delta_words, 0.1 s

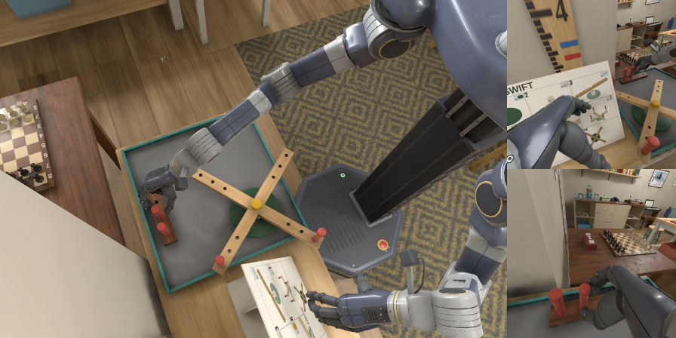R -215 902 268, -7 87 -49, -99 0 14, 29, tips 15 25 124, 24 68 125, 6 69 125, -10 40 66, -21 39 59. L 208 776 60, -19 88 43, 91 0 41, 96, tips 15 12 123, 21 -106 124, 4 -106 125, -13 -107 122, -28 -104 102. Base. Camera 985, 4 92 39, 100 -4 0

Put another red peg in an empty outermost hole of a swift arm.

R left 1 down 18 near 7 tipaway 0 close 4t500504500i499496500m500496500r500500499l500500500 L right 0 B500500500
